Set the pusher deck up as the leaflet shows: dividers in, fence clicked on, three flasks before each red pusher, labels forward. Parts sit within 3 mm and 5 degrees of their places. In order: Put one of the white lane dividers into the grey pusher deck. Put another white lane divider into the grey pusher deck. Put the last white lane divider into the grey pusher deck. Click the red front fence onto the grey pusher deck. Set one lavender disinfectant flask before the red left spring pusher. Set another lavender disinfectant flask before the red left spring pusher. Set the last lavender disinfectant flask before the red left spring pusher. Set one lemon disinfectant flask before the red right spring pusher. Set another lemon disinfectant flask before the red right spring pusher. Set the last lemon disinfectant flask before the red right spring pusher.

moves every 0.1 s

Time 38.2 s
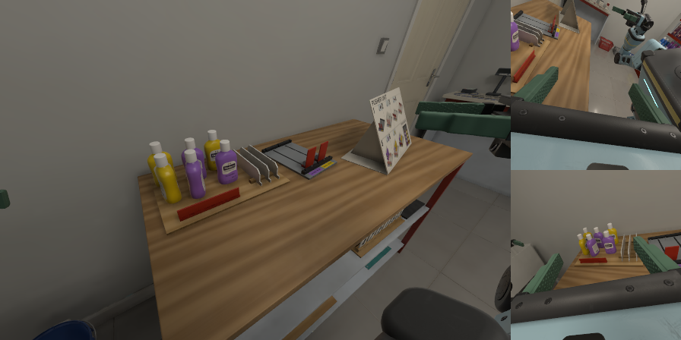C532 R562518322421508561561507579110e624588287 L438530276589522541545479413110e392586218 E471533

hold
R500498500 L500498500
R500494499e500494500 L500494500e495491494
R500488499e500489499 L500488500e493483490
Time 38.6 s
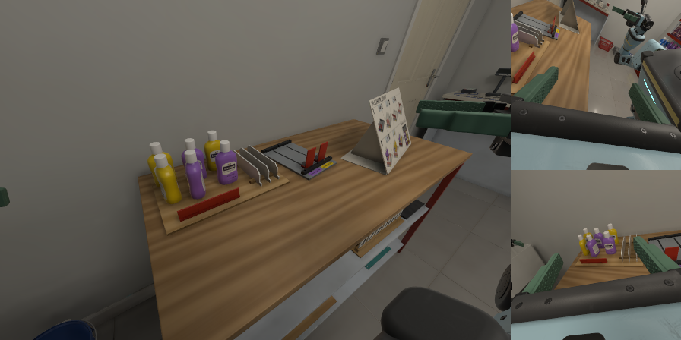C532 R562517322421508560561507579110e624588287 L438530277589522541545479413110e391586218 E471533

R500482499e500484499 L500482499e493477489
R501478500e501479500 L500478499e494474491
R501474500500500500500e503474501 L500474500e494470493
R500473500e504473501 L500472500501500500500e495470495
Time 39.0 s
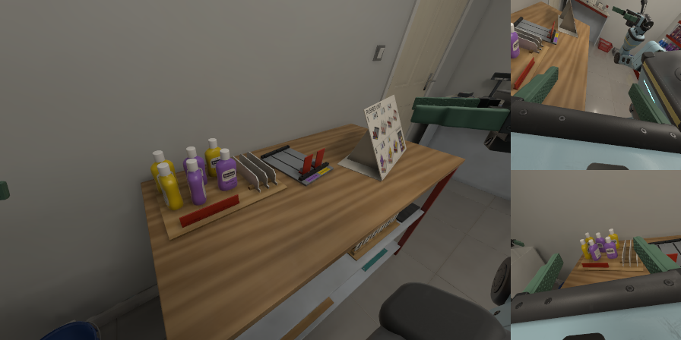C532 R561516324421508560561507579110e624588290 L437528279589522541545479413110e387584216 E471533

R500476499501500500500e502476500 L500476500e497473495
R500478499e500479499 L500478500e499475495
R500478500e500479499 L500478499e499475495
R500478500e500479499 L500478499e499475495
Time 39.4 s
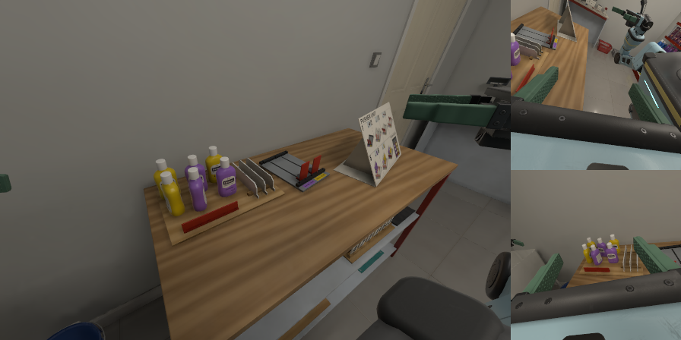C532 R560515326421508561561507579110e623587292 L436528281589522541545479413110e385582217 E471533

R500478499e500479499 L500478500e499475495
R500477499e500478499 L500477500e500474495
R501477500e499479499 L500478500500500501500e500474495
R501478500500500501500e499480498 L500478499e501474494
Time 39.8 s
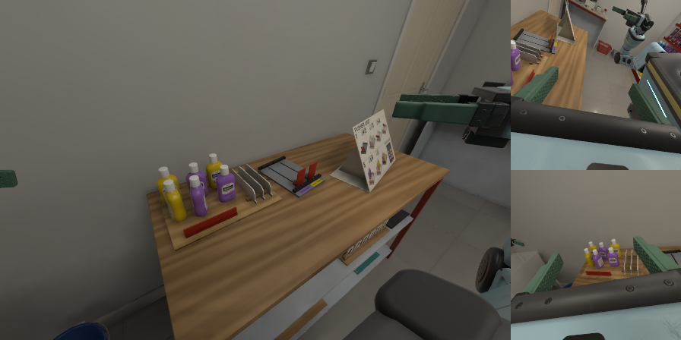C532 R558516329421507560561507579110e621588295 L434528284589523541545480413110e383581218 E471533

R500479500e499481497 L500479499e501475493
R500478499e499479497 L500479500e501474493
R500478499e499479497 L500479500e502474492
R500479500e499479496 L500478500e502473491
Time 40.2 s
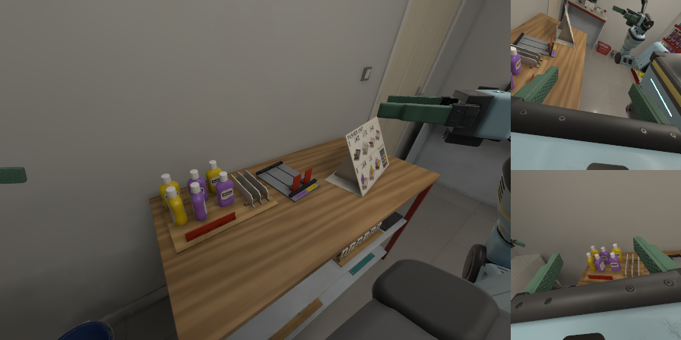C532 R556518333421507560561507579110e618590299 L432530288589523541545480413110e381581220 E471533

R500480500e499480495 L500480500e503474490
R500483501e498482493 L500484501e504476489
R499489502e496487491 L499490502e506479488
R499495502499500499500e497492493 L498496502499499499500e504486490
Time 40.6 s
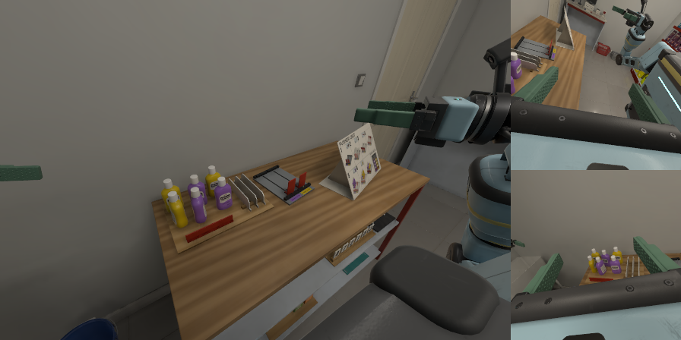C532 R551522341421507560561507579110e613594303 L427534296589522541545480413110e379581222 E471533

R499501502e500497496 L499502502e501495494
R499502502e501499499 L499503502499500500500
hold
hold
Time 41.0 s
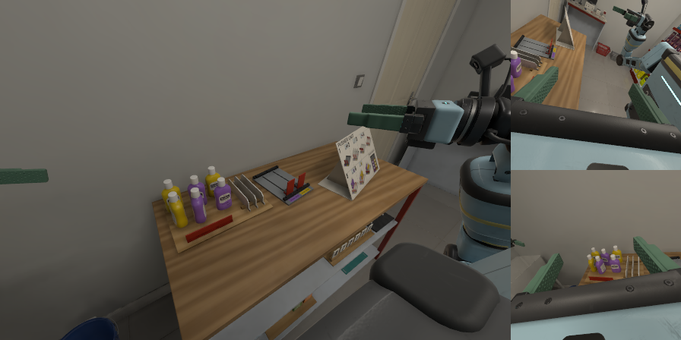C532 R551523342421508560561507579110e613594302 L427536297589522541545478413110e379580221 E471533

hold
R500499499500500500500
B500499500
B501496499
B502494498
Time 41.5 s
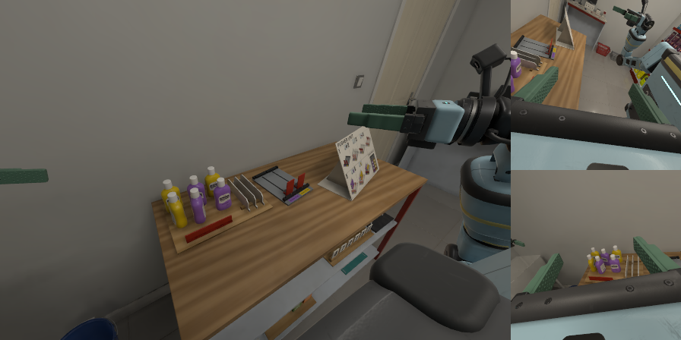C532 R551523342421508560561507579110e613594302 L427536297589522541545479413110e379580222 E471533

B503492498
B503489497
B503487497
B504485496
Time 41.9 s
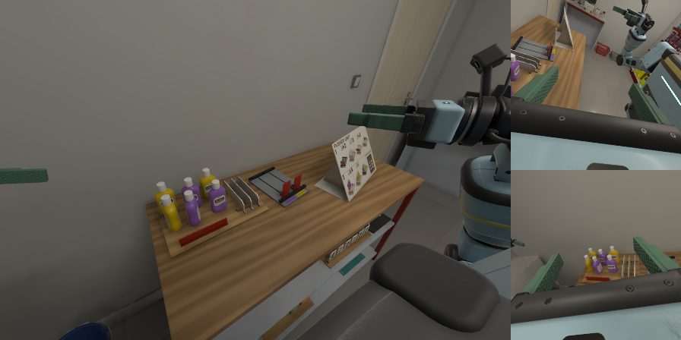C532 R551523342421508560561507579110e613594302 L427536297589522541545479413110e378580221 E471533

B505483496
B505481495
B506479494
B506477494
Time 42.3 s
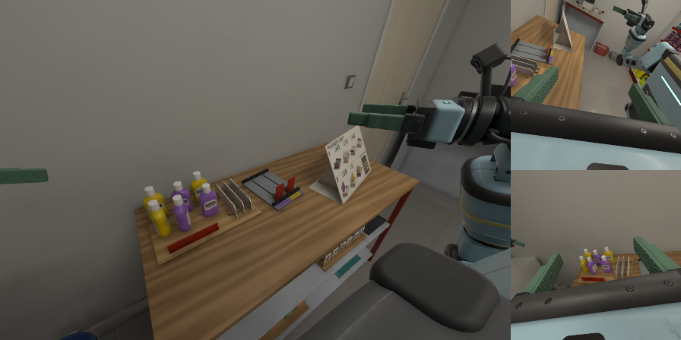C532 R551523342421508560561507579110e612594302 L427536297589522541545479413110e378580220 E471533

B507475494
L501500500 B507474493
B508472492
B508470492
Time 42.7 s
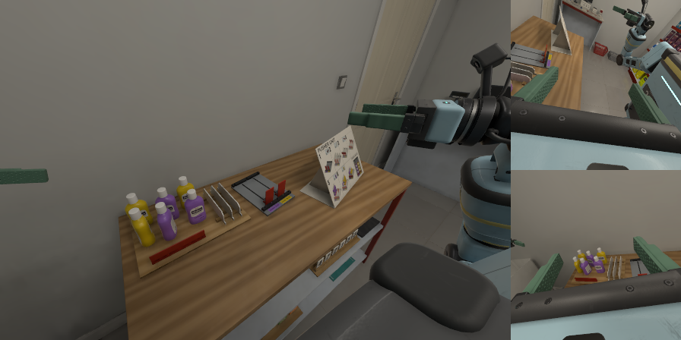C532 R551523342421508560561507579110e613594302 L427536297589522541545479413110e379580222 E471533

B509469492
B509467491
B509465491
B510464491
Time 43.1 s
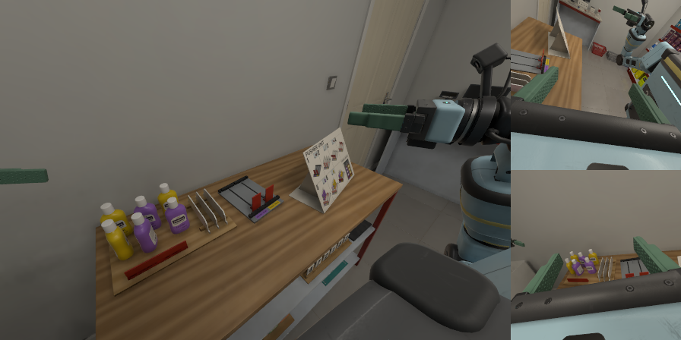C532 R551523342421508560561507579110e612594301 L427536297589522541545479413110e378580220 E471533

B510464490
B510463490
B511462490
B511461490
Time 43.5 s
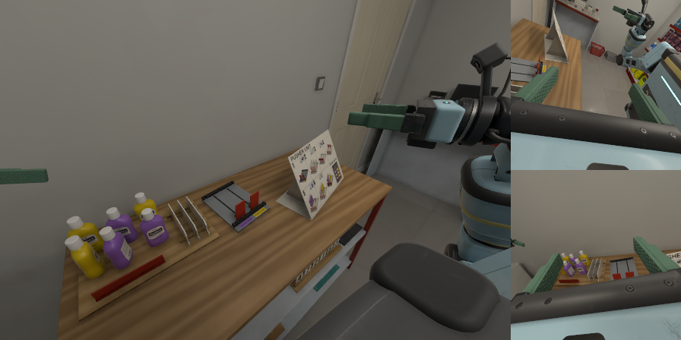C532 R551523342421508560561507579110e611594301 L427536297589522541545479413110e377580220 E471533

B511460489
B511459489
B511459489
B511459489
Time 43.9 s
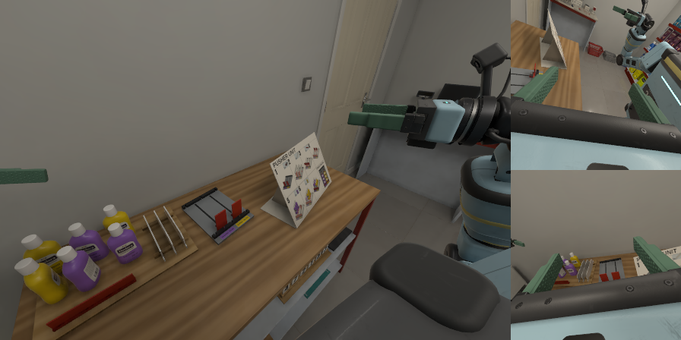C532 R551523342421508560561507579110e611594301 L427536297589522541545479413110e377580219 E471533

B511459489
B511459489
B511459490
B511459490
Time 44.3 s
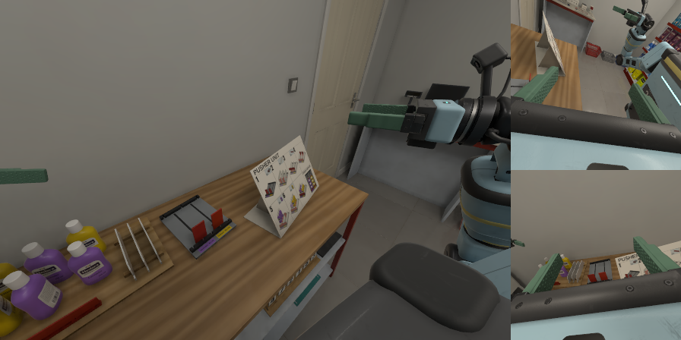C532 R551523342421508560561507579110e611594301 L427536297589522541545479413110e377580219 E471533

B511459489
B511460489
B511460490
B511461490
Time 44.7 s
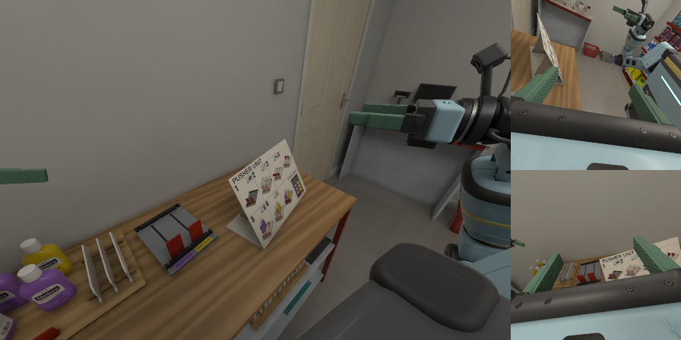C532 R551523342421508560561507579110e611594301 L427536297589522541545479413110e377580219 E471533

B510462490
B510464490
B510465491
B510465491
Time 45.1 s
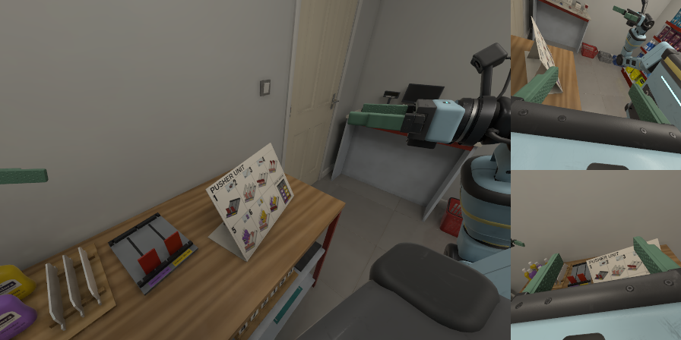C532 R551523342421508560561507579110e612594301 L427536297589522541545479413110e377580220 E471533

B509467491
B508468491
B508470492
B508471493
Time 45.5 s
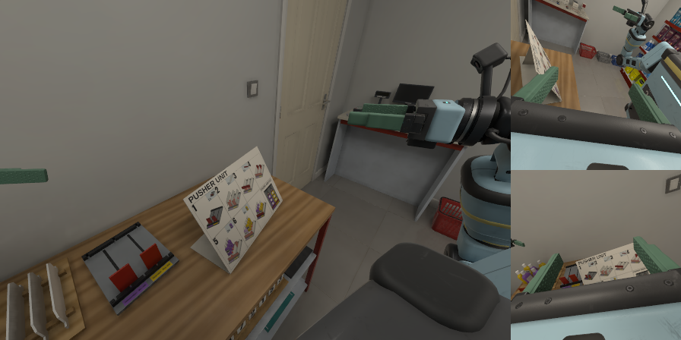C532 R551523342421508560561507579110e613594302 L427536297589522541545479413110e379580221 E471533

B508473493
B507475493
B506477494
B506479495
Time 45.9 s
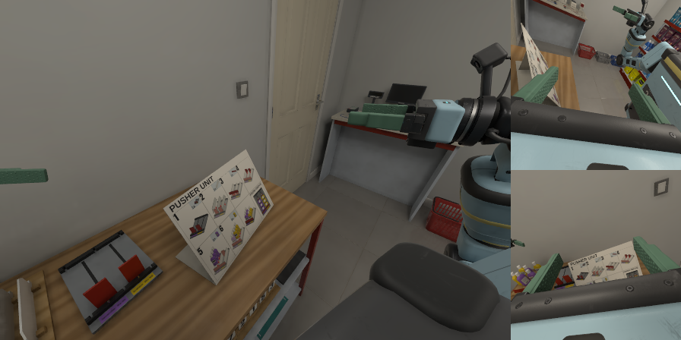C532 R551523342421508560561507579110e612594301 L427536297589522541545479413110e378580220 E471533

B506481495
B505483495
B504485496
B503487497
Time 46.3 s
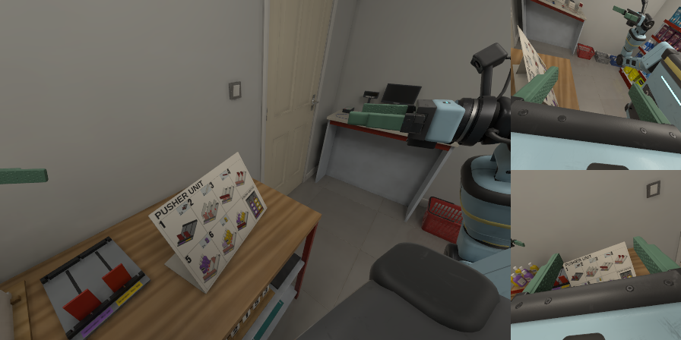C532 R551523342421508560561508579110e613594302 L427536297589522541545479413110e379580221 E471533

B503489497
B502491497
B502494498
B501496499
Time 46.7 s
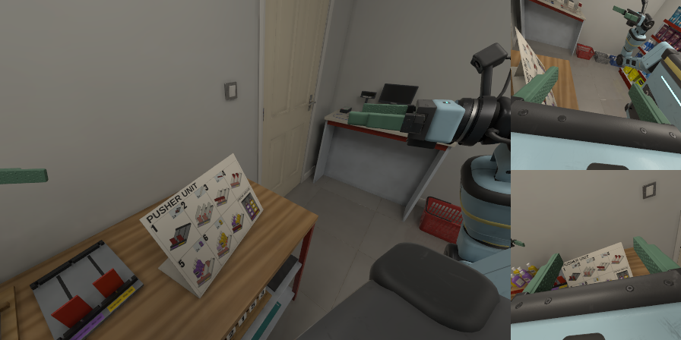C532 R551523342421508560561508579110e613594302 L427536297589523541545479413110e378580221 E471533

hold
hold
hold
hold
hold
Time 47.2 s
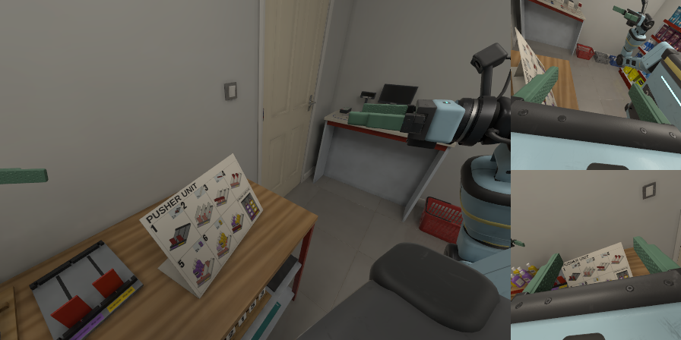C532 R551523342421508560561507579110e613594302 L427536297589522541545479413110e379580221 E471533

hold
E506500
E525499
E554499
E588498
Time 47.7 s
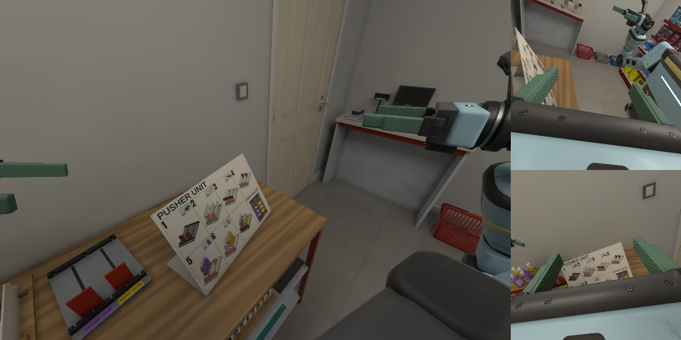C532 R557523339424508564565507576110e617594296 L430536300591522536541479411110e379580228 E474533

E618497
E639497
E650497
E650497
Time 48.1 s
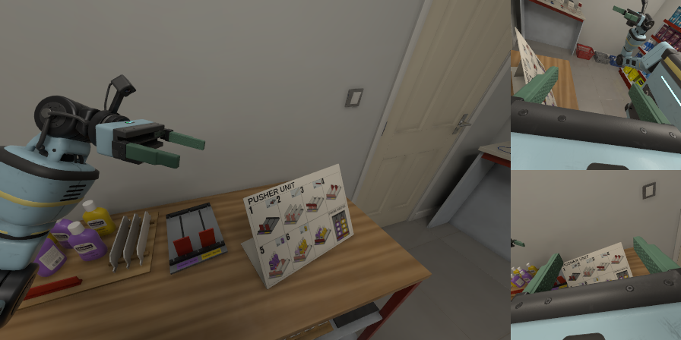C532 R608523291472508596596507528110e635594223 L481536328595522481485479403110e398580296 E507532

E637497
E614497
E581498
E547499
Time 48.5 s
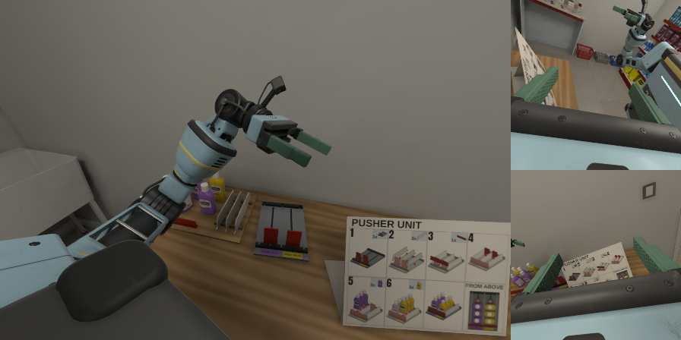C531 R625524230524508597597507476110e614594157 L534536325573522435439479424110e446581339 E537531

hold
hold
hold
hold
hold
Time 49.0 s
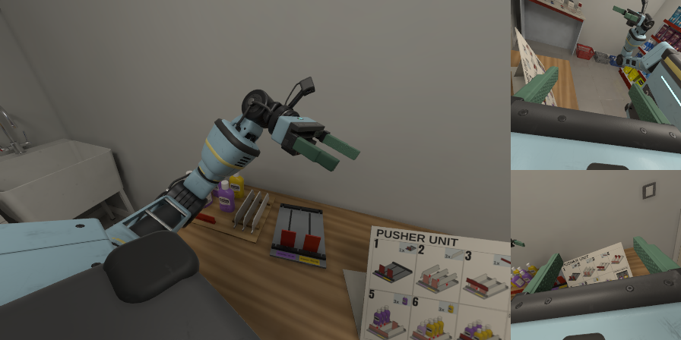C531 R625524220531508595595507468110e608594148 L541536322568522430433479429110e455581343 E541531

hold
L496508508501495502460
L492516516502490505460
L488522523503487507460
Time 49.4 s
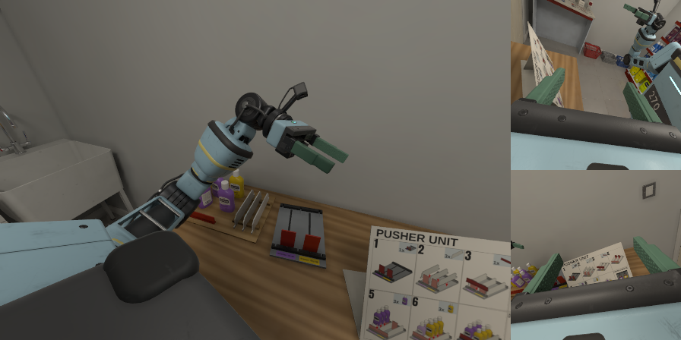C531 R625524220531508595595507468110e608594148 L540540326572526435439477424092e450581343 E541531

L486525526504486508460
L485527528504484509460
L485527528504484509460
L485527527504484509469
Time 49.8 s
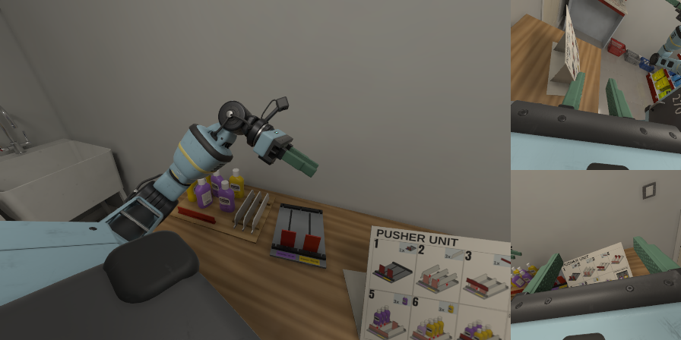C531 R625524220531508595595507469110e608594148 L533552339581540457464476410027e435580342 E541531

L485527528504484509500
L484526528504484509500
L484526528505484509500
L484527527505485509500
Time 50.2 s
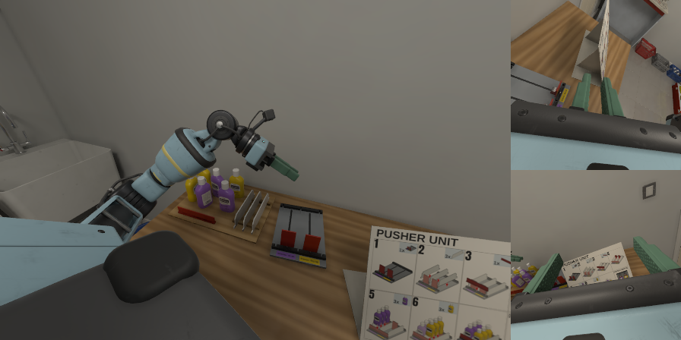C531 R625524220531508595595507469110e608594148 L526564351582553480490479403017e422578339 E541531

L483527528504484509500
L483527528504484509500
L483527528504484509500
L483527528502484509500
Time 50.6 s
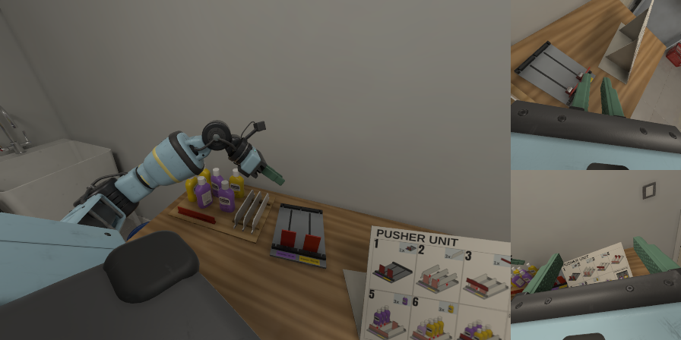C531 R625524220531508595595507468110e608594148 L519575363577564502515484403017e413574336 E541531

L482527528501484509500
L481526527500484509500
L481526527498483509500
L482526526497483509500
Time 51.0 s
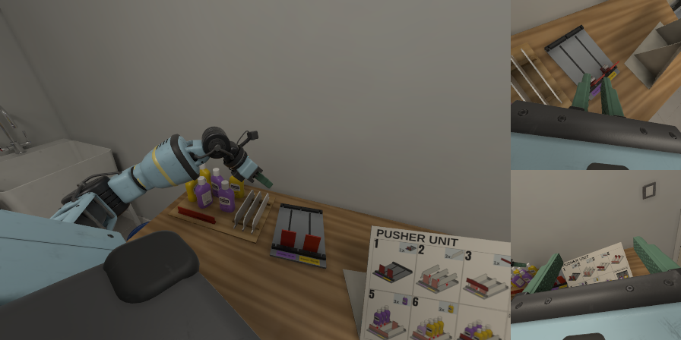C531 R625524220531508595595507468110e608594148 L511587374565574518541486410017e409572334 E541531

L482527526496484509500
L481526526496484509500
L481526525496484509500
L481526525496484509500
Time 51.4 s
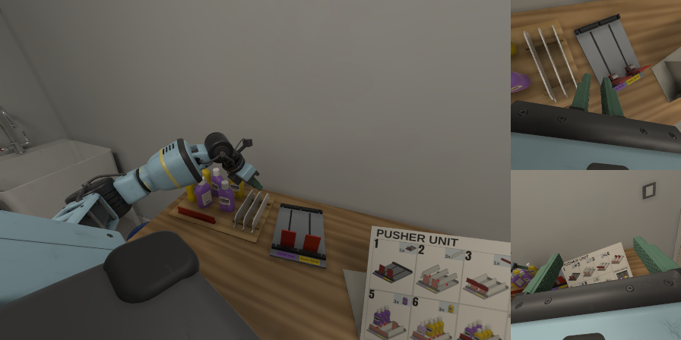C531 R625524220531508595595507468110e608594148 L503598385550583526562487423017e410573335 E541531

L482525525496484508500
L481526525496484508500
L481526524496484509500
L481526524495484509500
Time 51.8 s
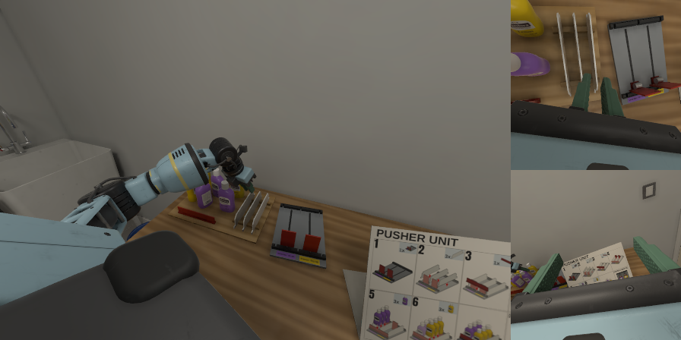C531 R625524220531508595595507468110e608594148 L495609396533590530580491441017e414575336 E541531

L481525524496484509500
L481525523496484509500
L483523522496485508500
L486517518497488506500
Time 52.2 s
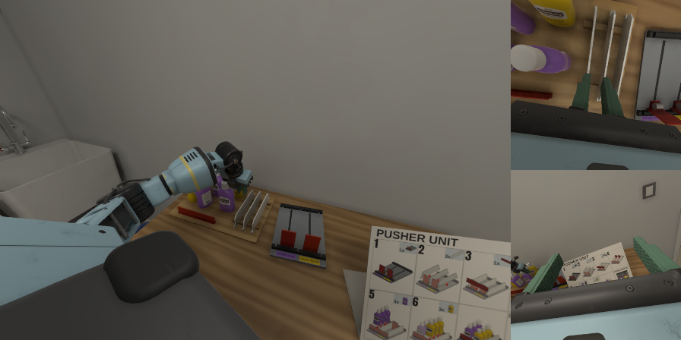C531 R625524220531508595595507468110e608594148 L487619405515595529592498461017e421579338 E541531

L490512511498492504500
L495505505500496502500
hold
L500500500
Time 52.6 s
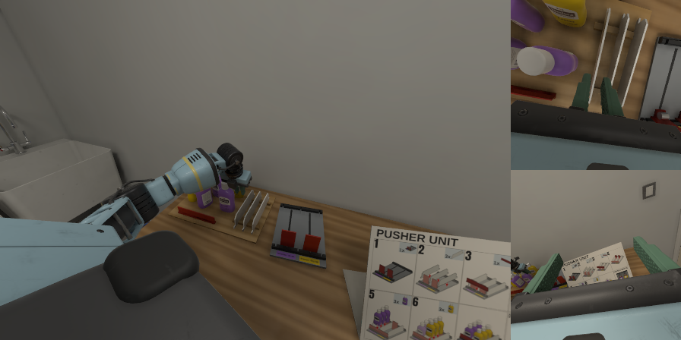C531 R625524220531508595595507468110e608594148 L486621407511595529594500466017e424579339 E541531

hold
L500503500
L501513498
L501525495
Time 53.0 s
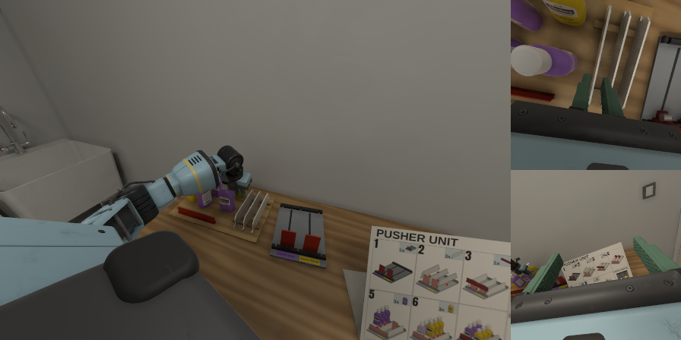C531 R625524220531508595595507468110e608594148 L486625407511595529594500466017e424580339 E541531

L501534494
L501536495
L500531497
L500525499500500500500
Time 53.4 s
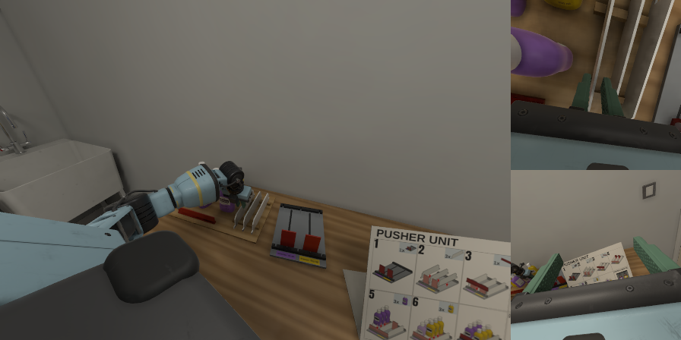C531 R625524220531508595595507468110e608594148 L486639405511595529594500466017e424585336 E541531

L500518500
L500514500
L499508500
hold
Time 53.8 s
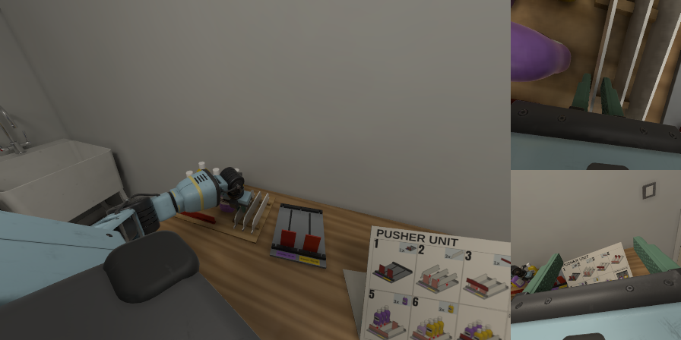C531 R625524220531508595595507468110e608594148 L486644405511595529594500466017e425587336 E541531

hold
L500499500500500500483
hold
hold
hold
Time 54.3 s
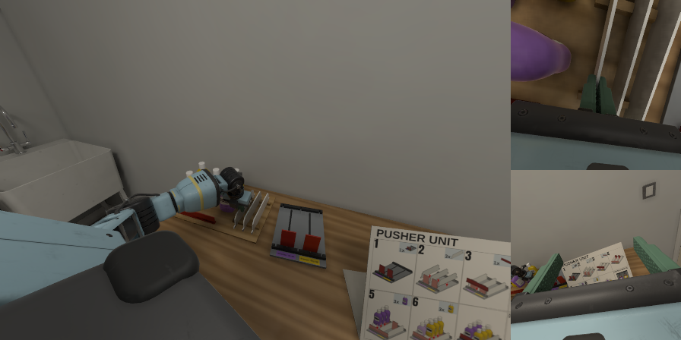C531 R625524220531508595595507468110e608594148 L486644405511595529594500466003e425587336 E541531

hold
hold
L501487500
L504474499
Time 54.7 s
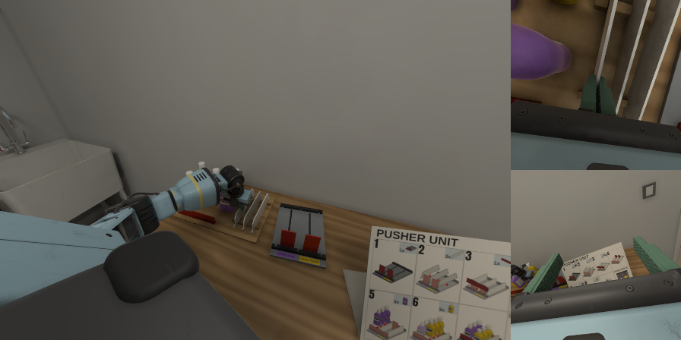C531 R625524220531508595595507468110e608594148 L486640405511595529594500466003e424586336 E541531

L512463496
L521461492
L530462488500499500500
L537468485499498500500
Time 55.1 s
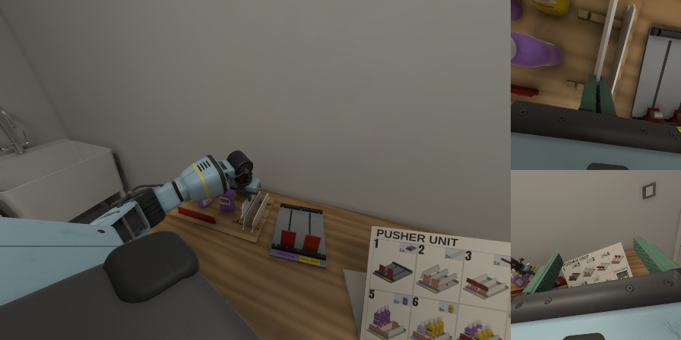C531 R625524220531508595595507468110e608594148 L494626402511595529594500466003e428583339 E541531

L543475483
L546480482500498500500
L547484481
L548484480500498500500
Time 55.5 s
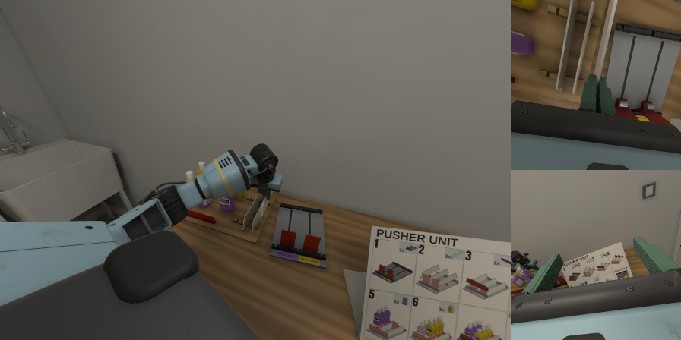C531 R625524220531508595595507468110e608594148 L513617394510595529595500469003e442583342 E541531

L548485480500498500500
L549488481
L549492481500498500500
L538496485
